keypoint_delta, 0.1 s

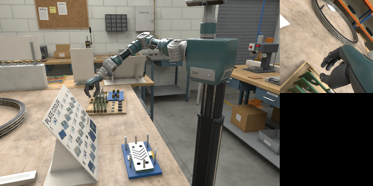R -309 421 1202, -13 99 3, -94 -12 -32, 13, tips 15 33 124, 24 61 126, 6 61 125, -10 40 66, -22 39 60. Base. Camera 545, 0 32 95, 100 0 0

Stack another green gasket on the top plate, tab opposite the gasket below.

R495504544510501476508502484t500500500i500500500m500499500r500500500l500500500 B500500500
